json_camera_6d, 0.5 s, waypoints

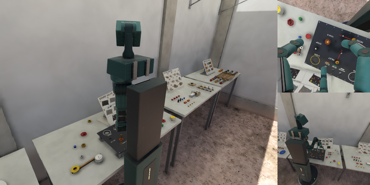R -16 146 1237, 31 87 39, -78 47 -42, 108, tips 0 -66 153, 52 30 152, -52 30 153. Base. Camera 899, 4 -91 -42
{"arm": {"position": [-0.016, 0.146, 1.237], "rotation": [0.543, 0.173, -0.821, -0.780, 0.467, -0.417], "gripper": 0.108, "thumb": [0.000, -0.066, 0.153], "index": [0.052, 0.030, 0.152], "middle": [-0.052, 0.030, 0.153]}, "base": [0.000, 0.000, 0.000]}

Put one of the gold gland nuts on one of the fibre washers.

{"arm": {"position": [-0.121, 0.093, 1.250], "rotation": [0.780, 0.097, -0.619, -0.530, 0.628, -0.570], "gripper": 0.070, "thumb": [0.000, -0.050, 0.153], "index": [0.033, 0.019, 0.153], "middle": [-0.033, 0.019, 0.153]}, "base": [0.000, 0.000, 0.000]}
